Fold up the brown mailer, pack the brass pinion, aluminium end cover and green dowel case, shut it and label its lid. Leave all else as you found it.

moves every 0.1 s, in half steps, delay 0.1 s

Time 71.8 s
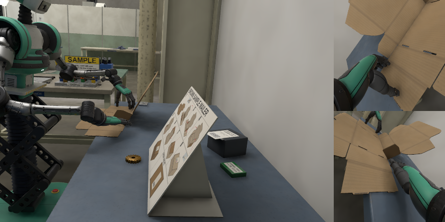C515 R440609537516596523552472581028t556604574i526640601m504653602r482645597l460622586e339560491 L441602658502600500411502546084t514503624i521406626m505403625r488402622l472403606e343561704

R397494499493516507500 Lt501496501i499500500
R402496506495518507500 Li500499500
R411498522495520505500 Lt501497500m499500501
R423500546495524505500
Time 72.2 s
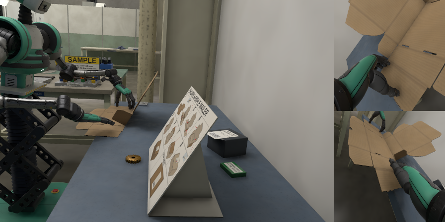C515 R419607536515597517563477575028t556604574i526640601m504653602r482645597l460622586e319552485 L441602658502600500411502546084t514503625i521406626m505403625r488402622l472403606e343561704

R437502575497528504500e429518535 Lt501498500
R449502597500530502500e431554572 Li500499500
R458502607500532500500e430574604
R470500608500534500500e436576631
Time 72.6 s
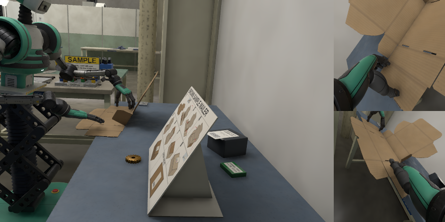C515 R406607551516598513576479561028t556604574i526640601m504653602r482645597l460622586e305560497 L441602658502600500411502546084t514504624i521405626m504403625r488402622l472403606e343561704

R484502609500536500500 Lt501498501
R498500609500536500500
R511500603498534500500e483546649
R533498583498528500500e520538599
